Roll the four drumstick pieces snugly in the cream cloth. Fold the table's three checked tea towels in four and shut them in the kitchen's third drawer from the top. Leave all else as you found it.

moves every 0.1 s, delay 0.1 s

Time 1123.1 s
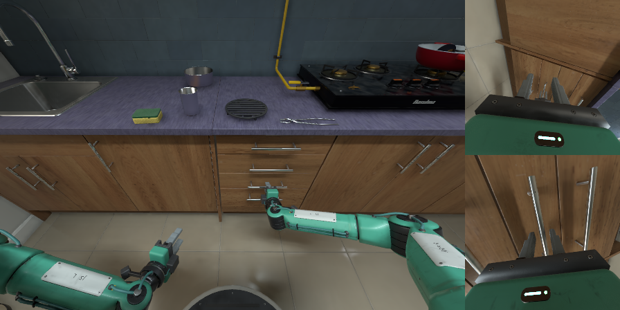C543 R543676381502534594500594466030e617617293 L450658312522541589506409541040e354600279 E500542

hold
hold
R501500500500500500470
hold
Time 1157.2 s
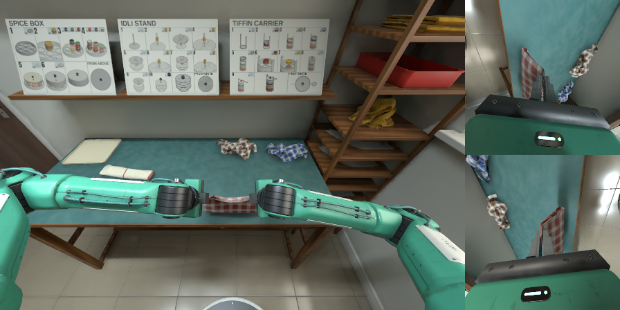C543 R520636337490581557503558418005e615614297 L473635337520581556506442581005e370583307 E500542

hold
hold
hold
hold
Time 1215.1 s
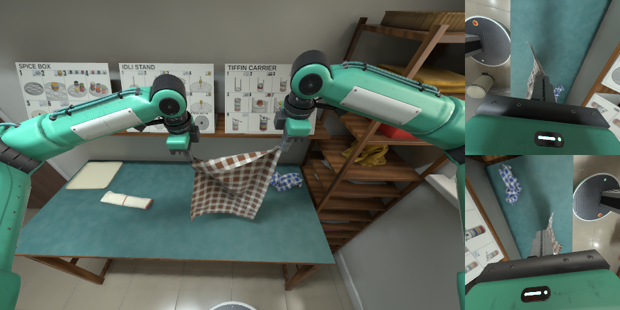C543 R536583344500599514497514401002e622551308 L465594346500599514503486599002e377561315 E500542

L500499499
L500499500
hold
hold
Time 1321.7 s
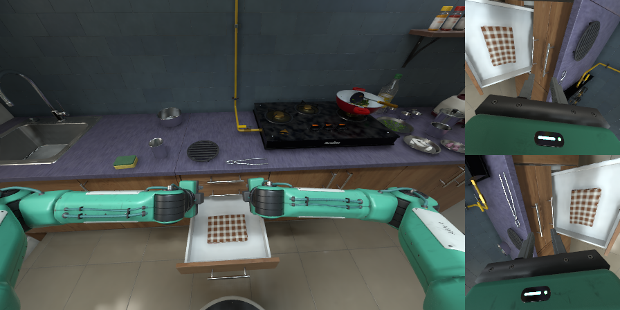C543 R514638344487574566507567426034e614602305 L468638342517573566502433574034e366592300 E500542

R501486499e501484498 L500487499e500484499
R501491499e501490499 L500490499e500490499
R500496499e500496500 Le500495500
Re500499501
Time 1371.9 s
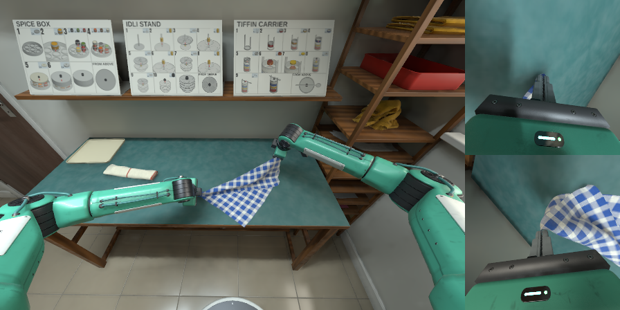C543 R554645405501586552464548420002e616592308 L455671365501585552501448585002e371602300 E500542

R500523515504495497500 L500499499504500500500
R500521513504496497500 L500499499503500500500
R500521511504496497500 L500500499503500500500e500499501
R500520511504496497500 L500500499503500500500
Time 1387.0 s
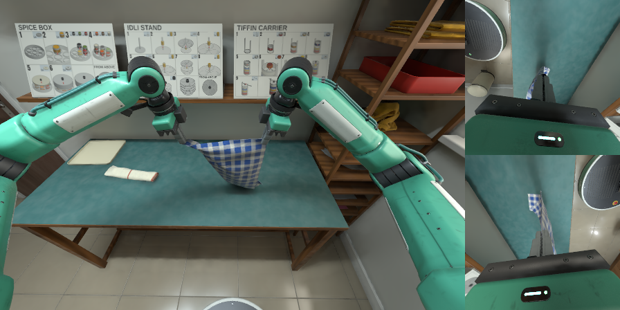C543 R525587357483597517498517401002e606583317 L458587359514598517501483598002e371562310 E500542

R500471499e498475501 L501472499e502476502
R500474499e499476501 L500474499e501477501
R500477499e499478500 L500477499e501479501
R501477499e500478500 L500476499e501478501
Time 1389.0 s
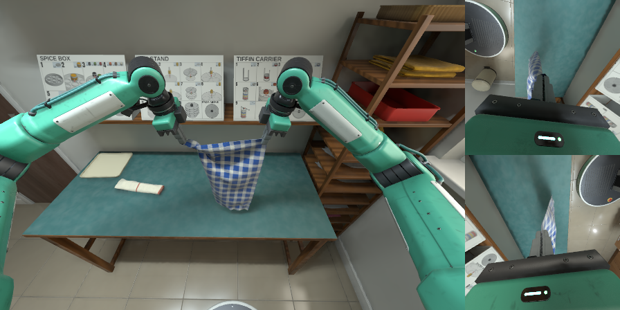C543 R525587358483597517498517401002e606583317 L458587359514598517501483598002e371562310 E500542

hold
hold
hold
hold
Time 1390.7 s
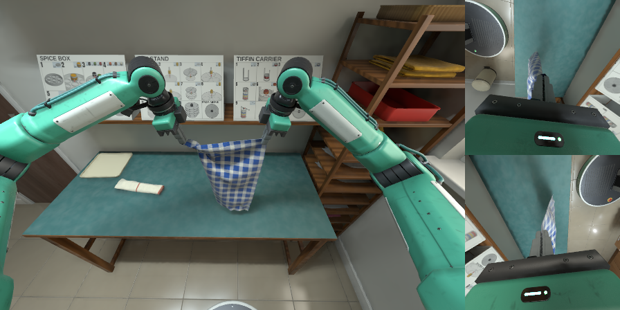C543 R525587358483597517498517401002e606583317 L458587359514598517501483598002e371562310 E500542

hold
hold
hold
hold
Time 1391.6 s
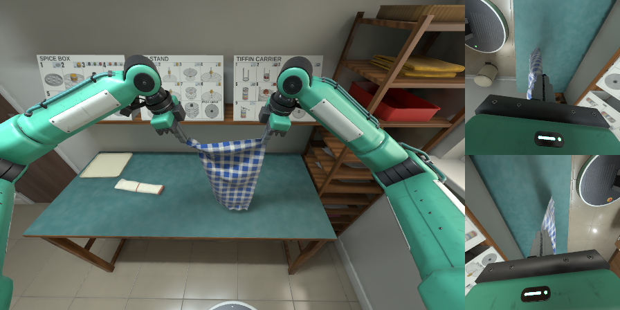C543 R524587357483597517498517402002e607580317 L460585359526595515502484599002e368564308 E500542

R499496499e502489501 L509487498498502484500
R500496499e504489500 L509488499498503485500
L506492499499502491500
hold
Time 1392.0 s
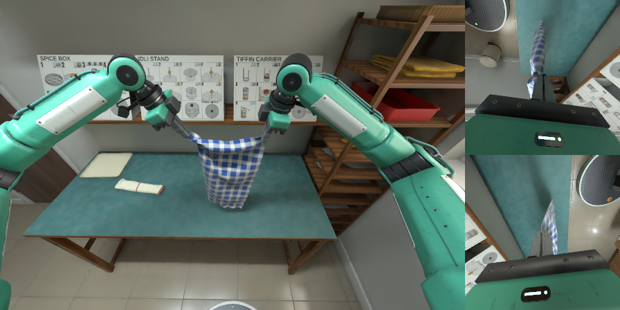C543 R524585358483597517498517401002e609576317 L463580359546588512502486599002e366568305 E500542

hold
hold
L500499498492485497500
L500499498484470495500
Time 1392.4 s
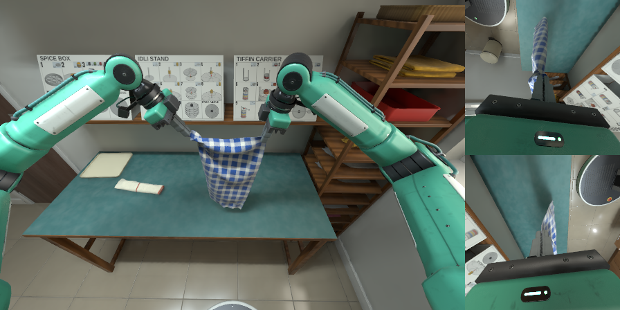C543 R524585358483597517498517401002e609576317 L463580359547588512500487599002e366568305 E500542

L500499499480463494500
L501499499480463495500
L501499499480463495500e501494501
R501498499 L501499499480463494500
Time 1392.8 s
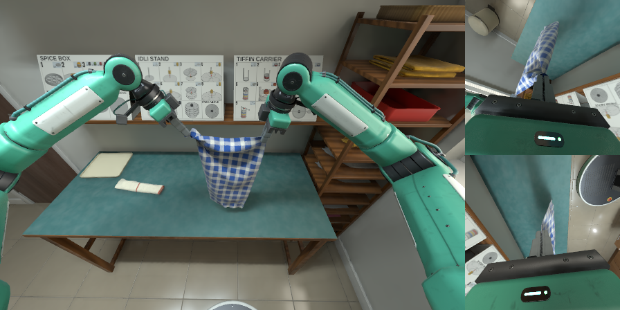C543 R524585358483597517498517401002e609576317 L463580358547588512449516585002e365567305 E500542

L500499498480462494500
L500500498479462494500
L500498499479463494500
L501499499480463494500e501494501
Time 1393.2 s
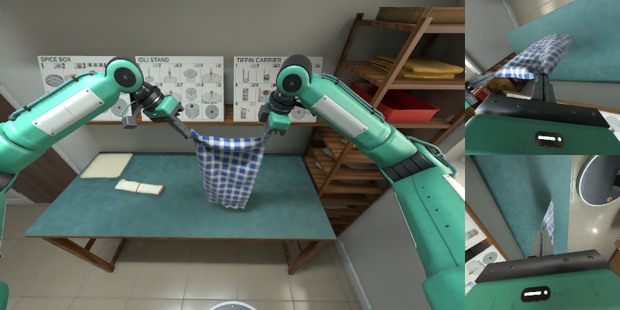C543 R524586358483597517498517401002e609577317 L463581359547587512416540538002e365566305 E500542

L501499499480463495500
L500499498480463494500
R500499498501500500500 L500498498480463494500
L500499498480463494500
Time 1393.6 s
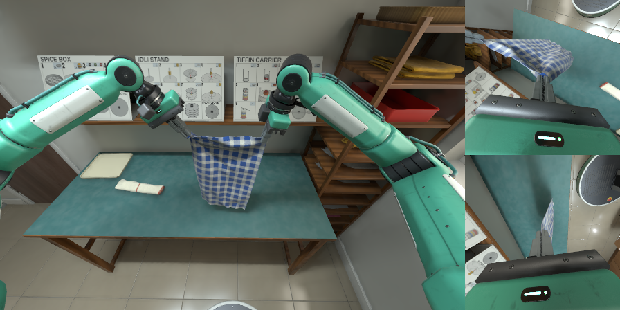C543 R524586358483597517498517401002e609577317 L463581358547587512416549477002e364564304 E500542

L501499499480464495500
L501499499480464495500e500494501
L501499499480464495500
L500498499481463494500
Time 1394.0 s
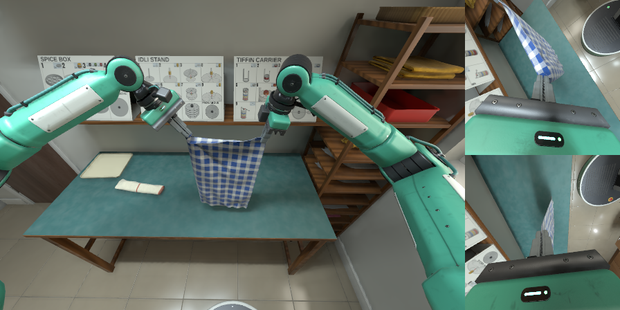C543 R524586358483597518498518402002e609576317 L463580359547588511445539426002e364562304 E500542

L500499498481463494500
L500499498482466495500
L501499498488478497500
hold
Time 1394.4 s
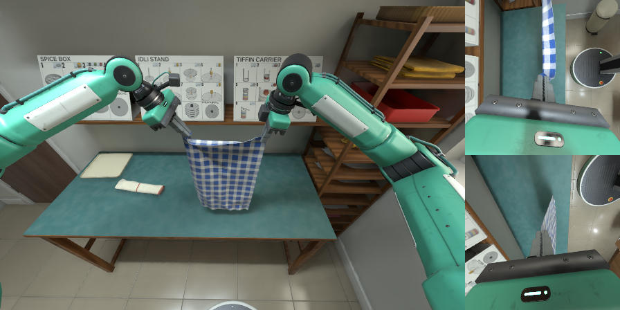C543 R524586358483597518498518402002e609576317 L463580359547587512494516402002e364561303 E500542

L501499499499499500500
hold
hold
hold
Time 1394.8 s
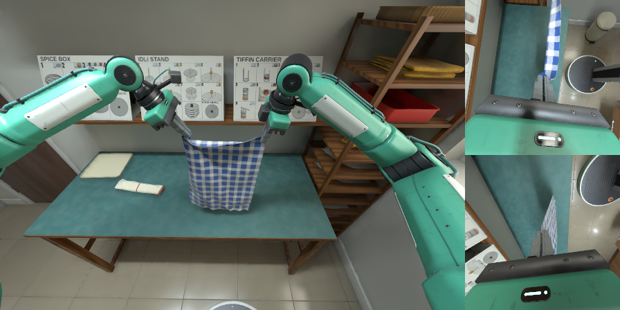C543 R524586358483597518498518402002e609576317 L463580359547588511495515401002e364561303 E500542

hold
hold
hold
hold
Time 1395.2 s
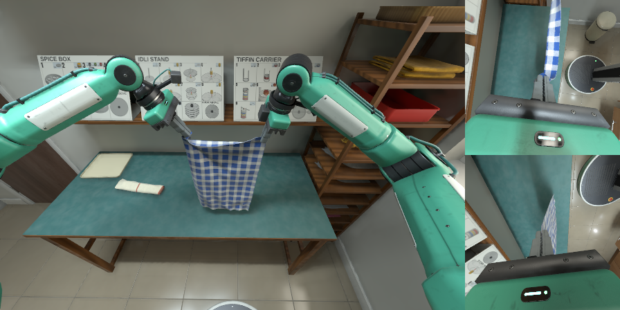C543 R524586358483597518498518402002e609576317 L463580359547588511494516401002e364561303 E500542

hold
hold
hold
hold
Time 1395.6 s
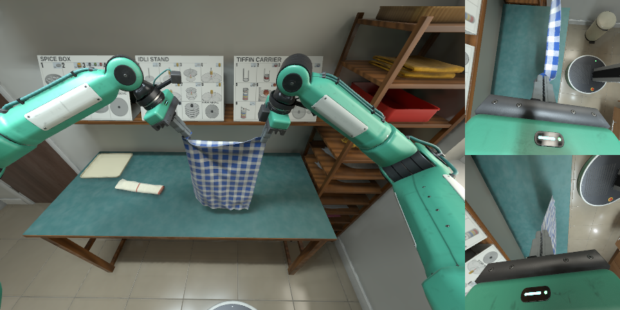C543 R524586358483597518498518402002e609576317 L463580359547588511494516401002e364561303 E500542

hold
hold
hold
hold
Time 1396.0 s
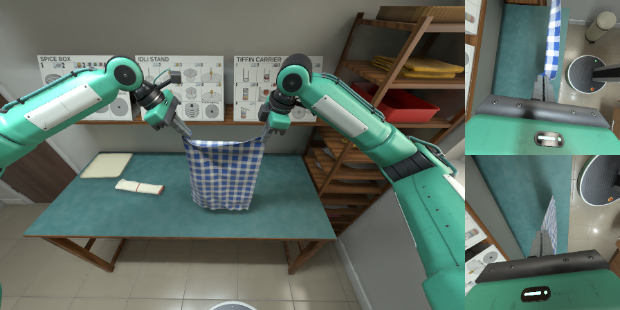C543 R524586358483597518498518402002e609576317 L463580359547588511494516401002e364561303 E500542

hold
hold
hold
hold
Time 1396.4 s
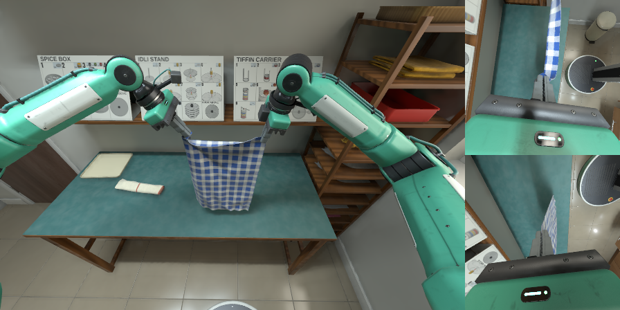C543 R524586358483597518498518402002e609576317 L463580359547588511494516401002e364561303 E500542

hold
hold
hold
hold
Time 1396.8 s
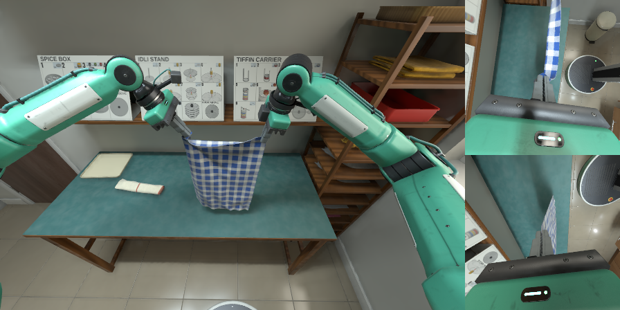C543 R524586358483597518498518402002e609576317 L463580359547588511494516401002e364561303 E500542

hold
hold
hold
hold
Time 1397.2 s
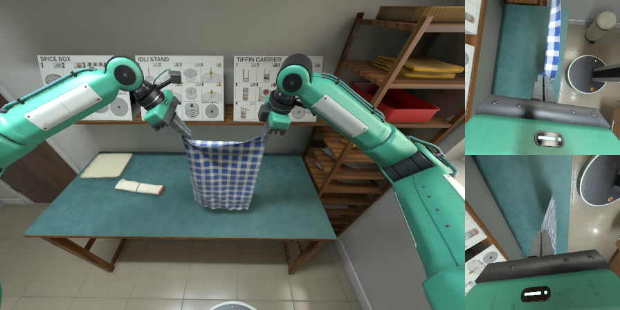C543 R524586358483597518498518402002e609576317 L463580359547588511494516401002e364561303 E500542

hold
hold
hold
hold
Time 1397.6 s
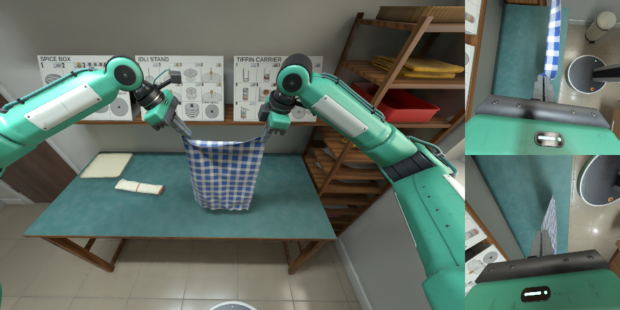C543 R524586358483597518498518402002e609576317 L463580359547588511494516401002e364561303 E500542

hold
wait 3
R503500492499507500500e506494498 L506500506500499501500
R506501485498514500500e512488495 L512502515501499503500e516495514
R508502481498518501500e516485493 L515503519502499504500
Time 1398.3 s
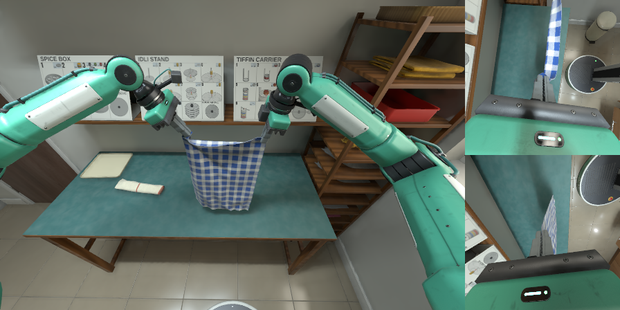C543 R525586356484597518492517402002e612573316 L465580361546588511495515401002e367560306 E500542

R508502481498518501500e515485493 L515502519502499504500
R508502481498518501500e513484493 L515503518501499504500
R507501481498518500500e513481493 L514502519502500503500
R506502482498518500500e510480494 L513503519502500503500
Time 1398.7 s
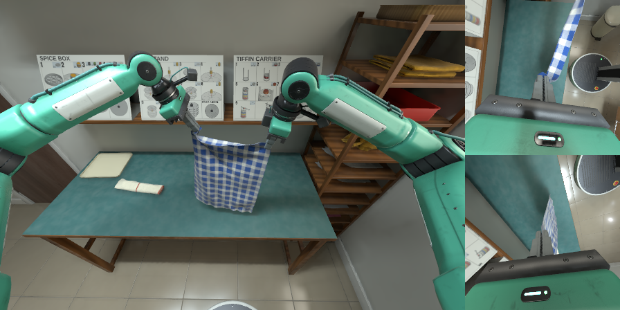C543 R527587348488597519466514407002e617566313 L471582369541590513495517402002e374558313 E500542

R506502482498517501500e509483494 L514503518501499503500
R505501484498516501500e507491496 L519502516501499504500
R505501486498516501500e504496497 L524502514502499504500
R505502487498515501500 L527502513502499503500
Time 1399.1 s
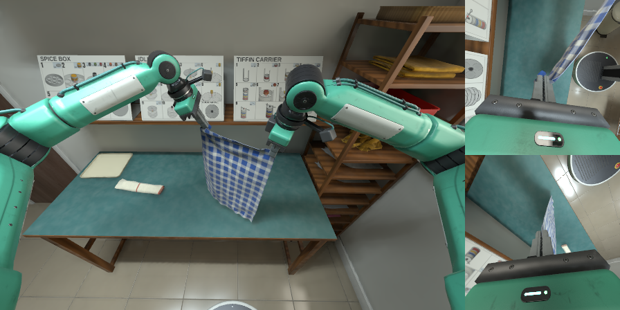C543 R529588342492598519444512418002e620561311 L478584377536592515494518402002e384556319 E500542

R505501488499515502500 L527501512502499503500
R504500488499515502500 L526501512502499503500
R504501487499515501500 L526502512502499503500
R503501487498515501500e504493497 L526502512502499503500
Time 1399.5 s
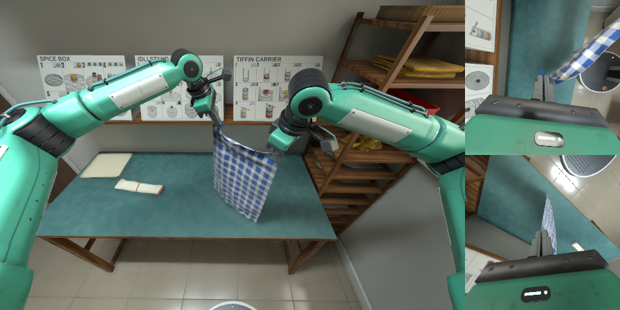C543 R531589337494598519427509432002e622561309 L489585383532593518495520402002e396554325 E500542

R503501487498515501500e506484495 L526502512502499503500
R504501487498515502500 L526501512502499503500
R504501487499515502500 L526501512502499503500
R502501489499516501500 L530502509502499503500
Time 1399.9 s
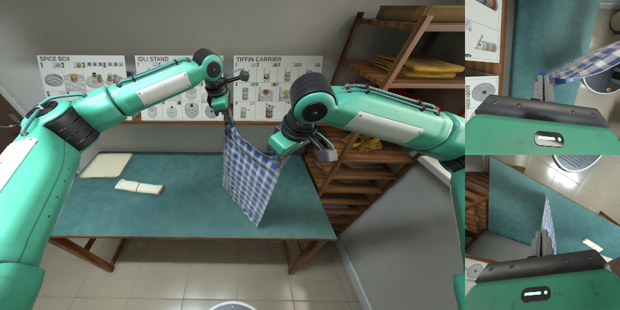C543 R533590332496598518414506450002e624557307 L501586388527594520495522403002e410552329 E500542

R500501492499517501500 L533502506502500503500e538494508
R498501492499517502500 L535502504502500503500e539493506
R498501492500516502500 L535501504502499503500
R499500492500516502500 L535501504
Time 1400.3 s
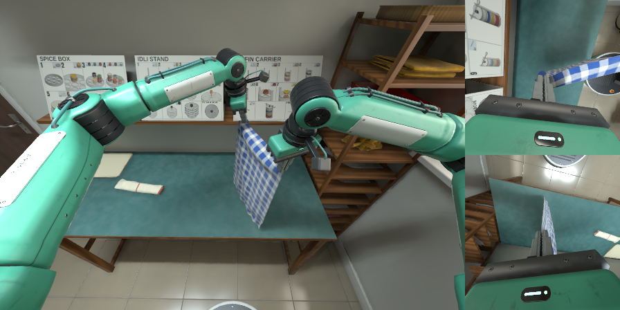C543 R533590329498598517404503472002e623556308 L515587391523595522494524403002e425549332 E500542

R499501492500516502500 L535501504501499502500
R498501492500517502500 L535502503502499503500
R498501493499516501500 L532502503502499503500
R498500495499510501500 L520501502
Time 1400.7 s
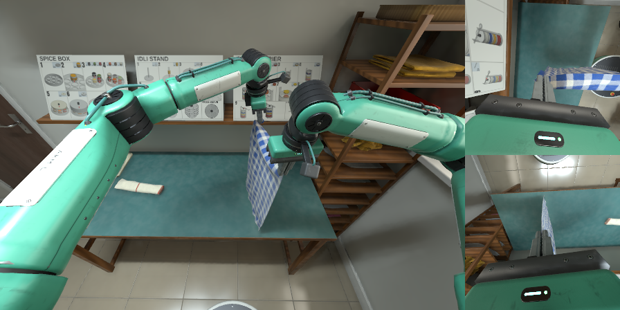C543 R533591326500598518400501496002e622556308 L530588393518595524494526404002e443549332 E500542

R498499497500503500500
hold
hold
hold
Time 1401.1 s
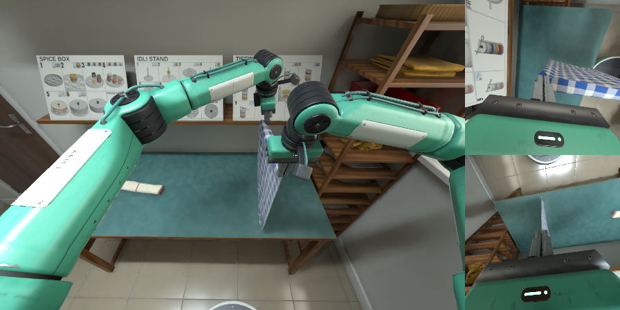C543 R532591325501598517400500501002e622556309 L534588394518595525495526404002e445549332 E500542

hold
hold
L498498498
hold
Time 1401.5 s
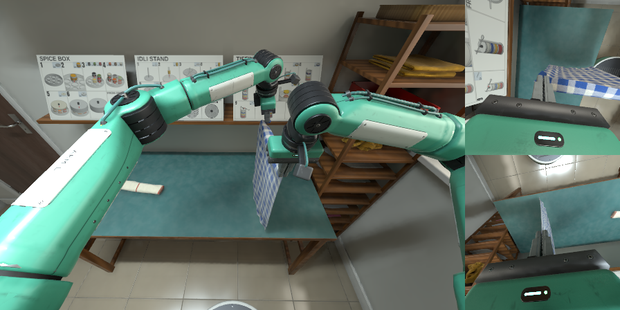C543 R533591325500599517400500501002e622556309 L534589394518595525495526404002e445549332 E500542

hold
hold
hold
hold
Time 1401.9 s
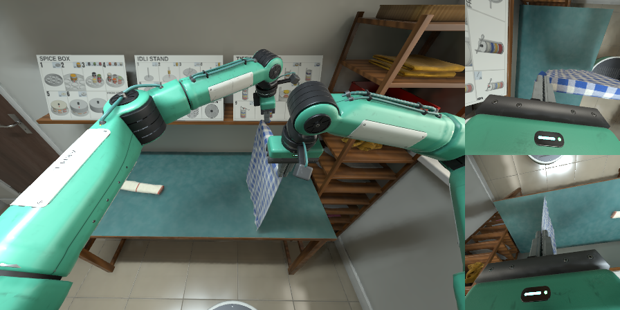C543 R533591325501599517400500501002e622556309 L534588394518595525495526404002e445549332 E500542

hold
hold
hold
hold
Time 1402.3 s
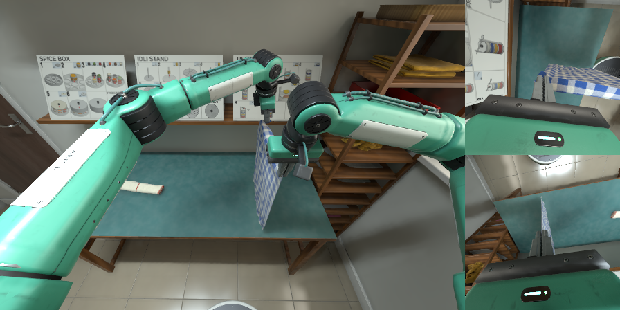C543 R532591325501599517400500501002e622556309 L534588394518595525495526404002e444549332 E500542

hold
hold
hold
hold
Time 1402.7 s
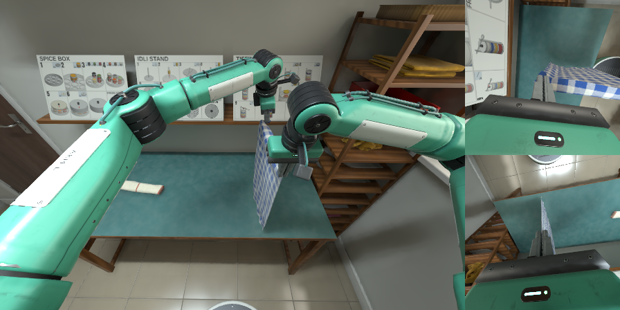C543 R532591325501599517400500501002e622556309 L534588394518595525495526404002e444549332 E500542

hold
hold
hold
hold
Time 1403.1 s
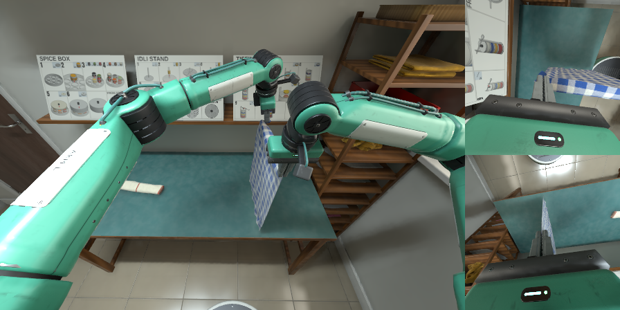C543 R532591325501599517400500501002e622556309 L534588394518595525495526404002e445549332 E500542

hold
hold
hold
hold
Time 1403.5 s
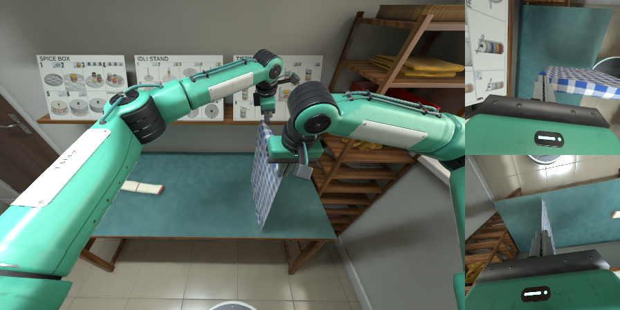C543 R532591325501599517400500501002e622556309 L534588394518595525495526404002e444549332 E500542

hold
hold
hold
R496500498 L496504500e500501500
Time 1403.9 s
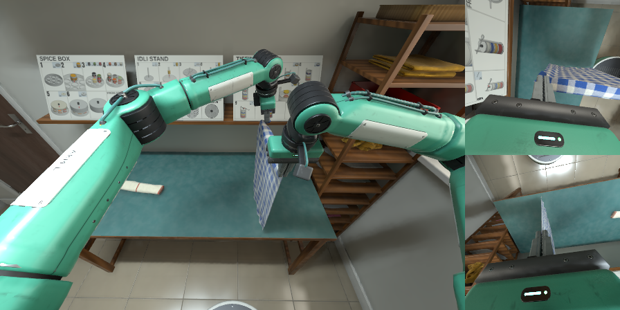C543 R532591325501599517400500501002e622556309 L534588394518595525495526404002e444549332 E500542

R492502497 L492510501
R490502497 L490513502
R490502497 L490513502
R489505497 L489512501
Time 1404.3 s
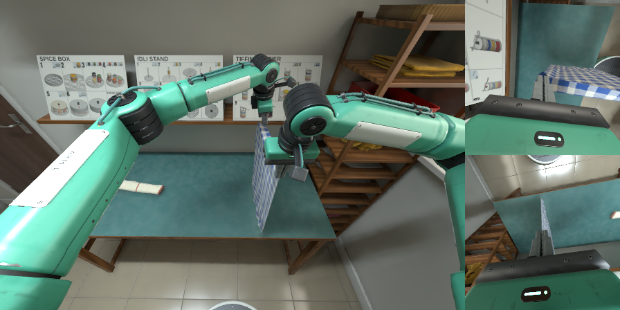C543 R530592325501598517400500501002e619556311 L531593395518595525495526404002e442551332 E500542

R487509497 L487511500
R486511497e489504508 L485511500
R485511498e488503508 L484511500
R485511498 L484510500
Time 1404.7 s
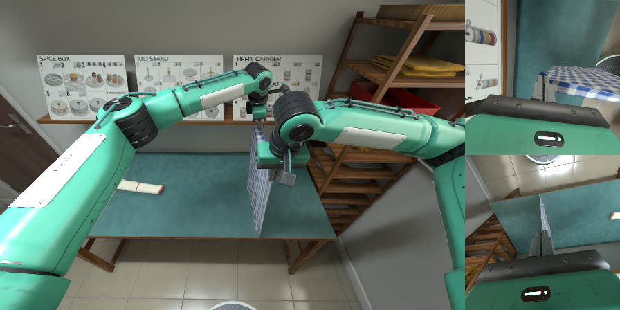C543 R525596325501598518400500501002e615558314 L526598395518595524495526403002e436554333 E500542

R484512497 L484511500
R481512497500500501500 L480511500501499500500
R476511497500500502500 L475511500500498501500
R473511498500500502500 L472511500500497501500
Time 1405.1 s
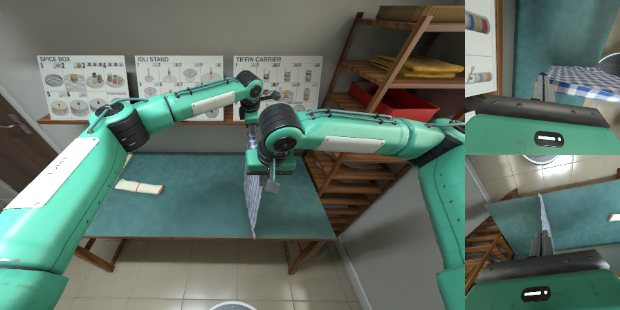C543 R518601325500598518400499501002e608561318 L519604395518595525495526404002e428557333 E500542

R472511498499500502500 L471511500e480505499
R472512498499500503500 L472511500500498500500e478504497
R472511497500500503500 L473511500500497500500
R473512497500500503500 L473511500500497501500
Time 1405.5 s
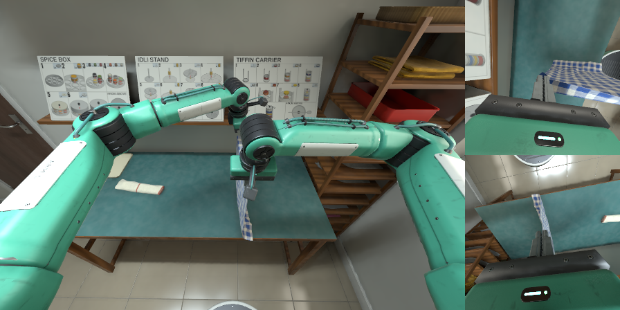C543 R507606325496598517400496502002e599564323 L508608395516596525499525403002e419559332 E500542

R473511498500500503500e479506507 L472510500500497501500
R472514498500500503500 L471513500501497501500
R469515498500500504500 L469514499501497501500
R468518497500500505500 L468518499500497501500
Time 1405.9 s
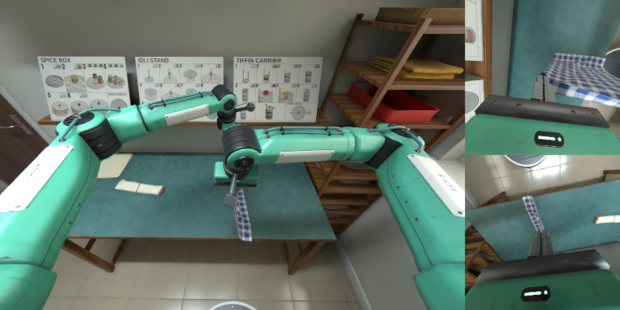C543 R494615325492598518400491502002e590570326 L495617395513596525503525403002e409563330 E500542

R468516498500500506500 L468515501500497501500
R469516498500500506500 L468516500500497502500
R469516498499500505500 L468516500
R469517498500499505500 L469515499500498501500
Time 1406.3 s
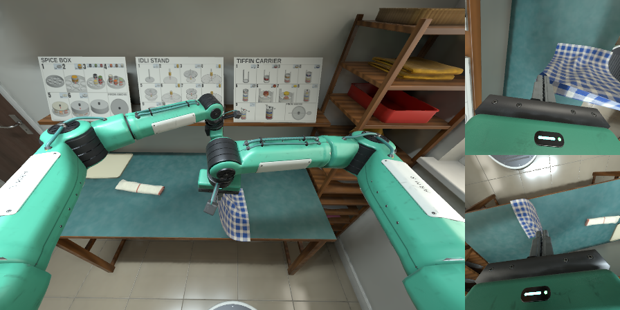C543 R481622325485597518401484502002e581576328 L482624396511596525506524403002e400567327 E500542

R469517498500499505500e480512503 L469515499500497501500
R470515498500500505500e481512502 L470515500500497502500e484507494
R472513499500500505500e482514500 L472514500500497502500e485504495
R473513499500500506500e484515499 L474511500501497501500e487502493
